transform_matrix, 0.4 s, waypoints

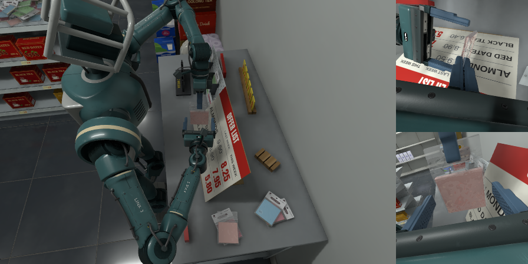R 346 -36 237, 17 98 -12, 99 -17 -1, 98. L 352 -3 295, -7 -36 -93, 15 92 -37, 0. Base. Camera 259 -604 993, 8 56 -82, 99 -14 0
right matrix: 0.027 0.986 0.165 0.346 0.118 -0.167 0.979 -0.036 0.993 -0.007 -0.121 0.237; gripper: 0.098
left matrix: -0.986 0.153 -0.067 0.352 0.167 0.917 -0.361 -0.003 0.006 -0.367 -0.930 0.295; gripper: 0.000
base: 0.000 0.000 0.000

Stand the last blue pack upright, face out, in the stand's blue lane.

right matrix: 0.149 0.964 0.219 0.410 0.294 -0.255 0.921 -0.122 0.944 -0.073 -0.321 0.314
left matrix: -0.876 0.470 -0.109 0.367 0.481 0.828 -0.289 0.085 -0.045 -0.306 -0.951 0.274
